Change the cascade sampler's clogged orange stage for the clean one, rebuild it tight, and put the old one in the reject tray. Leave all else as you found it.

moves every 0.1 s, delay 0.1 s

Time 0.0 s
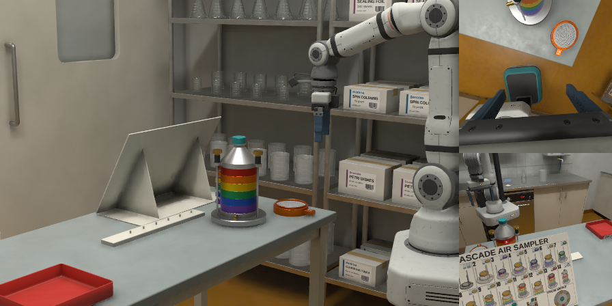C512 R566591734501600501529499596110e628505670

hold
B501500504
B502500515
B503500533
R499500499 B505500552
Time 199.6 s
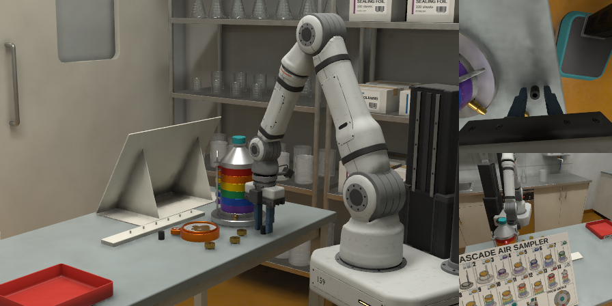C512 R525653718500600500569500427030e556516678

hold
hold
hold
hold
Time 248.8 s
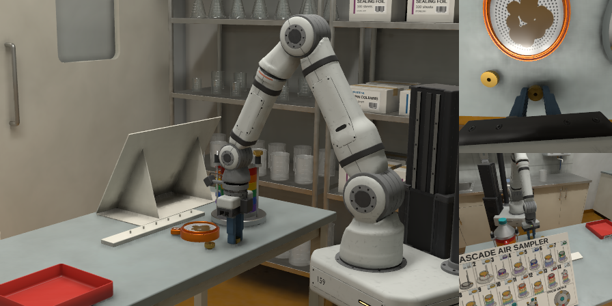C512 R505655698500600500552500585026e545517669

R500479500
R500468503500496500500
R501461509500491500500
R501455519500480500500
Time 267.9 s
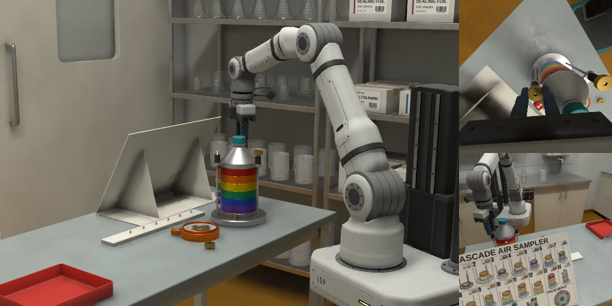C512 R511604768500600500519500402024e556522690

R499500500500561500500
R499500500499557500510
R499500500499536500509
R499500500500513500500
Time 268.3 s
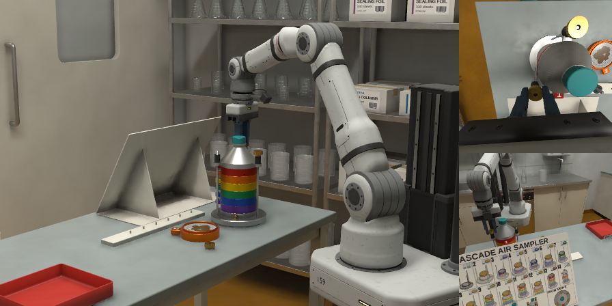C512 R511604768500600500437500423024e556522690

hold
hold
hold
hold
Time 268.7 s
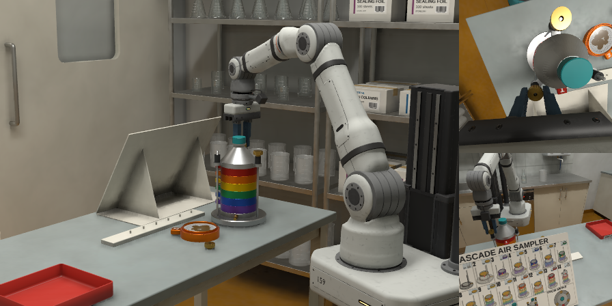C512 R510604768500600500428500431031e556522690

hold
hold
hold
R501500500500475500500
R500500500500451500500
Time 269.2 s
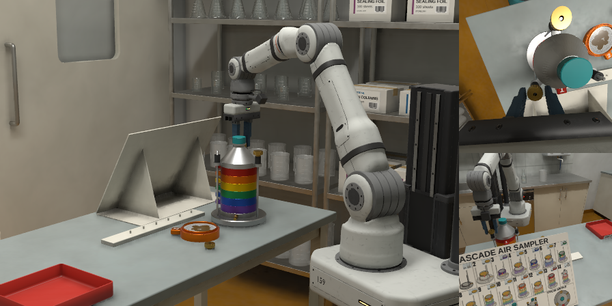C512 R510604768500600500431500428033e556522690

R500500500500441501500
R500500500500440501500
R501500500501439500500
R500500500501439500500
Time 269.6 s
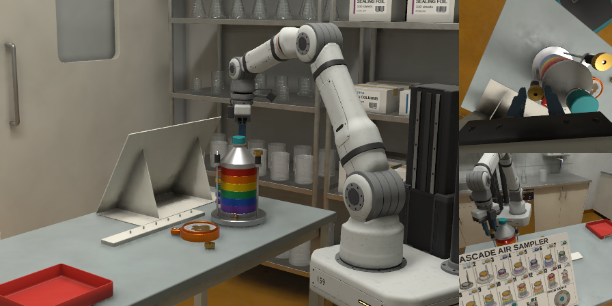C512 R510604768500600500510500400033e556522690

R499500499500439500500
R500500500500439500500
R500500500501439500500
R500499500501439500500
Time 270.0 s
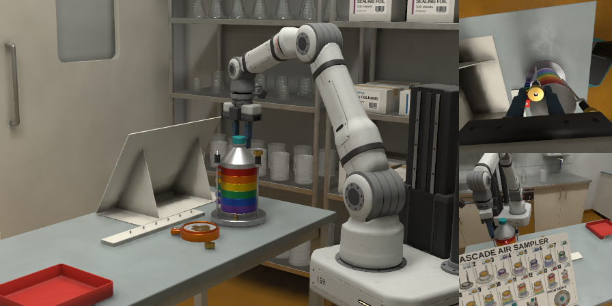C512 R510604768500600500584500446033e556522690

R500499500500440500500
R500500500500440500500
R500500500500439500500
R500500500500439500500
